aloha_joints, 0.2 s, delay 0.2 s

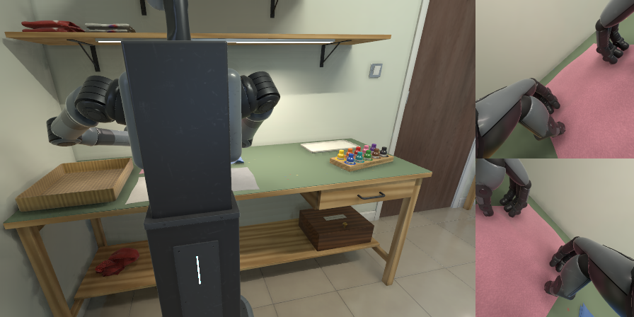R joints 48 9 -56 64 18 -58 49, 663 60 17, 0 -1 -100, 97 25 0, 29, tips 16 22 124, 25 68 125, 6 67 124, -14 64 121. L joints 43 54 -63 86 40 -43 50, 669 243 17, 0 -2 -100, -99 10 0, 27, tips 16 -23 124, 25 -67 125, 6 -66 125, -14 -65 121. Torso joints 651. Base. Camera -621 -20 489, 92 -17 -36, -19 -98 -2
[0.753, 0.947, -1.104, 1.498, 0.694, -0.743, 0.871, 0.29, 0.016, -0.023, 0.124, 0.025, -0.067, 0.125, 0.006, -0.066, 0.125, -0.014, -0.065, 0.121, 0.840, 0.162, -0.977, 1.118, 0.311, -1.016, 0.849, 0.30, 0.016, 0.022, 0.124, 0.025, 0.068, 0.125, 0.006, 0.067, 0.124, -0.014, 0.064, 0.121, 0.651, 0.000, 0.000, 0.000]

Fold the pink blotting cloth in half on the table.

[0.753, 0.939, -1.107, 1.483, 0.694, -0.737, 0.867, 0.19, 0.017, -0.025, 0.123, 0.025, -0.059, 0.125, 0.006, -0.058, 0.125, -0.014, -0.057, 0.121, 0.840, 0.158, -0.981, 1.103, 0.310, -1.006, 0.849, 0.07, 0.017, 0.030, 0.124, 0.024, 0.060, 0.125, 0.006, 0.061, 0.124, -0.013, 0.055, 0.121, 0.650, 0.000, 0.000, 0.000]
